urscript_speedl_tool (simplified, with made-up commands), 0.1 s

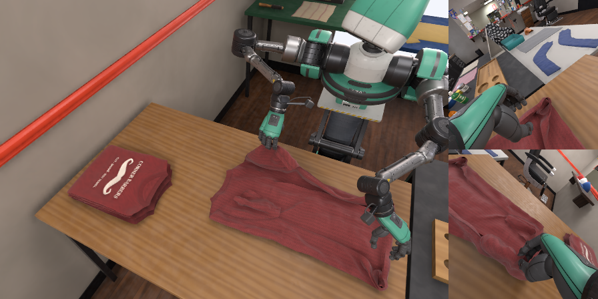R 171 798 750, 5 99 11, -43 12 -89, 0, tips 16 48 120, 24 59 125, 4 58 124, -13 54 122, -27 56 109. L 455 838 343, -8 98 -17, -82 4 58, 36, tips 15 -21 124, 21 -73 125, 4 -73 125, -13 -73 121, -28 -75 109. Base. Camera 1746, -2 74 67, 100 3 0

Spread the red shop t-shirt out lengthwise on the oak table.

right: speedl(in_tool([0.005, -0.114, 0.069, 0.27, -0.02, 0.00]), a=5)
right: rq_move(255)
right: set_thumb([0.000, 0.000, 0.000])
right: set_index([0.000, 0.000, 0.000])
right: set_middle([0.000, 0.000, 0.000])
right: set_ring([0.000, 0.000, 0.000])
right: set_little([0.000, 0.000, 0.000])
left: speedl(in_tool([0.000, 0.000, 0.000, 0.00, 0.00, 0.00]), a=5)
left: rq_move(158)
left: set_thumb([0.000, 0.000, 0.000])
left: set_index([0.000, 0.000, 0.000])
left: set_middle([0.000, 0.000, 0.000])
left: set_ring([0.000, 0.000, 0.000])
left: set_little([0.000, 0.000, 0.000])
set_base([0.000, 0.000, 0.00])
